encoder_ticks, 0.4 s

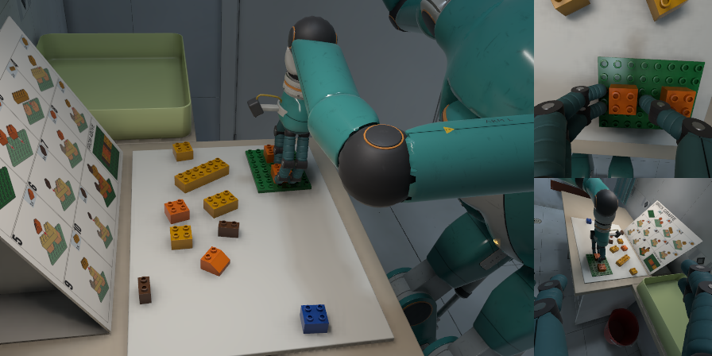R joints -5 60 87 121 -43 88 -145, 291 -392 303, 56 73 -38, 81 -40 42, 126, tips 0 -75 146, 12 74 147, -12 74 147. L joints 112 21 -69 97 -103 98 5, 423 -108 37, 12 0 -99, -6 -100 -1, 37, tips 0 27 145, 12 -27 147, -12 -26 146. Torso joints 356. Base. Camera 695 657 586, -25 -78 -58, -96 26 6
1995,2733,3040,3419,1557,3053,403,126,0,-75,146,12,74,147,-12,74,147,3322,2286,1267,3153,873,3158,2102,37,0,27,145,12,-27,147,-12,-26,146,356,0,0,2048

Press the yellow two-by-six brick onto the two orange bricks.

1995,2733,3039,3419,1557,3053,403,126,0,-75,146,12,74,147,-12,74,147,3360,2277,1283,3094,876,3176,2131,42,0,30,145,12,-29,146,-12,-29,146,356,0,0,2048
